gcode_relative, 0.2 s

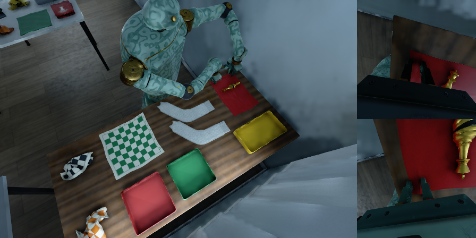R 373 235 15, 9 19 -98, 90 -44 0, 23. L 448 376 14, 0 -1 -100, 90 -43 1, 21. Base. Camera 587 -554 1005, -24 35 -91, 83 56 0

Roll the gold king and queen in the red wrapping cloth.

T1 G91 G1 X0.0 Y0.0 Z0.0 A0.0 B0.0 C0.0 S20.3
T2 G91 G1 X0.5 Y0.4 Z0.1 A0.1 B0.1 C0.0 S18.8
